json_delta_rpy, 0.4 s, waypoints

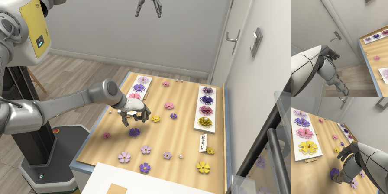R 538 -345 71, 1 1 -100, 95 31 1, 57, tips 13 14 134, 26 88 135, 7 88 135, -11 43 72. L 642 189 336, 0 0 -100, -100 0 0, 104, tips 9 10 133, 25 -112 135, 6 -113 135, -11 -113 131. Base. Camera 524 -952 702, 8 77 -64, 100 -9 1

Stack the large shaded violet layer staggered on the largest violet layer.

{"right": {"position": {"x": -0.4, "y": -19.4, "z": -23.9}, "rotation": {"roll": -0.1, "pitch": 0.0, "yaw": 0.2}, "thumb": {"thumb_x": -0.2, "thumb_y": 0.6, "thumb_z": 0.0}, "index": {"index_x": 0.0, "index_y": -0.2, "index_z": 0.0}, "middle": {"middle_x": 0.0, "middle_y": 0.0, "middle_z": -0.2}, "ring": {"ring_x": -0.7, "ring_y": 0.0, "ring_z": -0.4}}, "left": {"position": {"x": 0.1, "y": 0.0, "z": -0.1}}, "base": {"forward": 0.0, "left": 0.1, "turn_left": 0.0}}
